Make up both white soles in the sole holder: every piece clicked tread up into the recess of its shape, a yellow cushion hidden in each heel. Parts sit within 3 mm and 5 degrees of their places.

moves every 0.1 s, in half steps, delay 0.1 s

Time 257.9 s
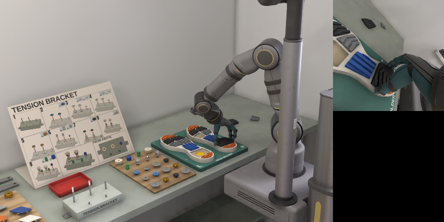C522 R550702669501600501585499553065t513501605i517578606m504580605e580604624

hold
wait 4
Rt500505500i500498500m500498500
Rt500499500i500499500m500499500
Ri500501500m500501500
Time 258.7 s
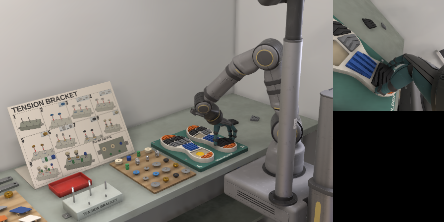C522 R550702669501600501585499553065t513501605i517578606m504580605e580604623

Rt500499500i500502500m500502500
Rt500499500i500503500m500503500
Rt500498500i500503500m500503500
Rt500496500i500503500m500504500
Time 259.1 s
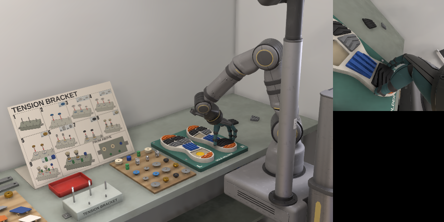C522 R549702669501600500585499553069t513499605i518580606m504582605e580604623

Rt500496500m500504500
Rt500496500i500502500
Rt500497499i500502499
R502490501496500507500
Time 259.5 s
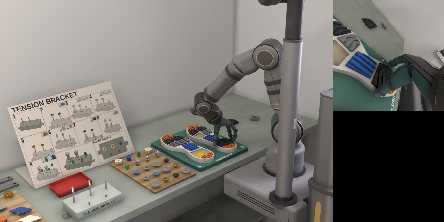C522 R550702669501600500585499553078t513495605i518584606m504586605e580604624

R504474502490500515500i500502499
R496464498487500522500t500499500
R481464493486500520500i500504499
R462476483490500515500
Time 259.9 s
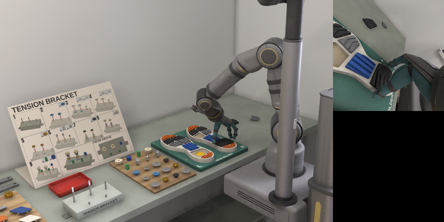C522 R549699669495600497584506553079t513493604i518582606m504587605e585603623

R442490473
R443504471
R461520480
R482528491
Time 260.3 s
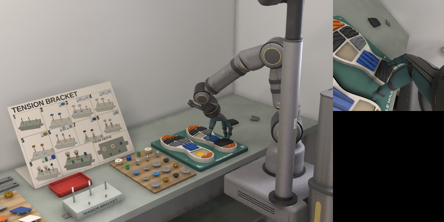C522 R542697665488599493584514553080t512492604i518586605m504587605e585603623

R495530497
R500526500
R499526502
hold
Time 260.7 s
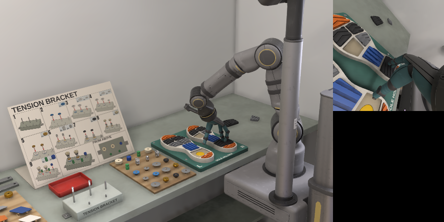C522 R540700664489599494584513553080t512492604i518586605m504587604e581604623

R499520502m499500502
R499510502m499500503
R499496502
R499488502m500500504
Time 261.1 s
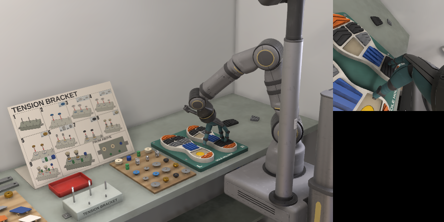C522 R540700664491599494584511553080t512492604i517586605m503587603e580604623

Rm500500503
hold
R502496501
Rm500499499
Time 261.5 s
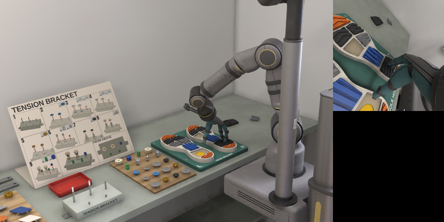C522 R540699664489599493584513553080t513492604i518586605m503587607e582604623

hold
R503498504t500504500i500499500m500500498
R511490514t500509500i500493500m500495499
R522480531500496500500t500505500i500489500m500490499
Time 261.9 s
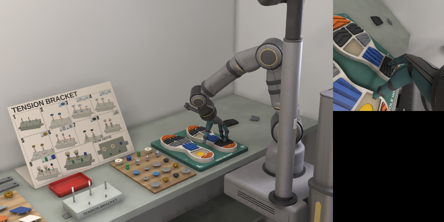C522 R540699664488599493584514553080t513493604i518586605m503586606e582603623

R543474557501494498500t500504500i500496500m500490500
R561472582502490496500t500504500i500496500m500495500
R581478606503488495500i500499500m500500501
R593482618504486493500t500507500i500495500m500499500
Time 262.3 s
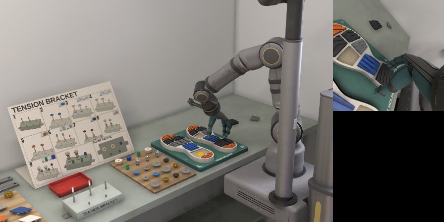C522 R545695670489599493582513555064t513500604i517578606m503576605e586603623

R600488626505484494500t500501500i500501500m500499500
R602492630505484494500t500504500i500498500m500497499
R603496633505482494500t500499500i501500500m500499500
R605498634505484494500
